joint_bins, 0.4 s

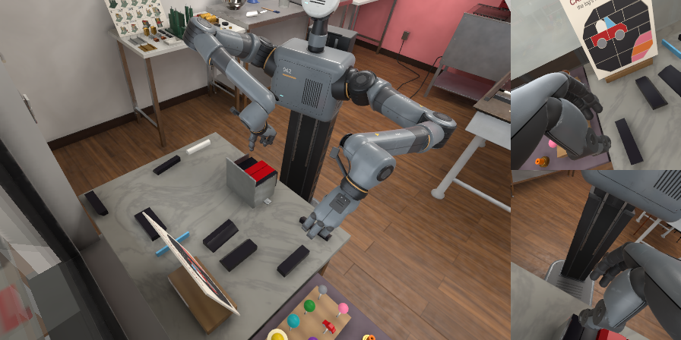R joints 107 49 -97 118 141 -76 -90, 347 -50 144, 2 -20 -98, -97 24 -6, 46, tips 16 15 124, 26 78 125, 6 78 124, -13 40 66. L joints 57 79 -45 99 90 -67 29, 631 298 231, -16 -20 -97, -98 15 13, 35, tips 16 -21 124, 26 -73 124, 6 -72 125, -13 -41 67. Torso joints 673. Base. Camera 1123 376 854, -63 -35 -69, -53 85 6

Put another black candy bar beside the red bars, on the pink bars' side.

130 158 117 141 132 153 158 124 128 128 128 128 128 128 128 128 128 128 128 128 128 128 128 128 128 128 128 93 128 128 128 128 128 128 128 128 128 128 128 128 128 128 128 128
